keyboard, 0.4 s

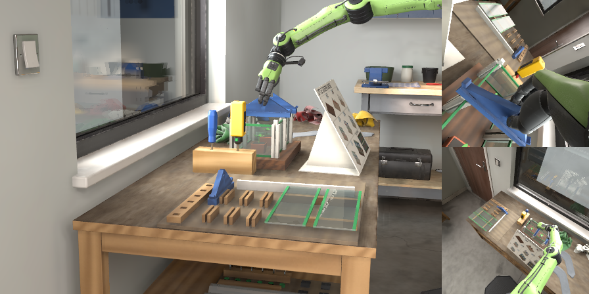R 150 248 2097, -31 95 9, -26 1 -97, 10, tips 15 34 124, 24 59 125, 7 59 125, -10 38 61. Base. Camera 451, 0 19 98, 100 0 0

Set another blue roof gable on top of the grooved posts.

> f6 w1 x10
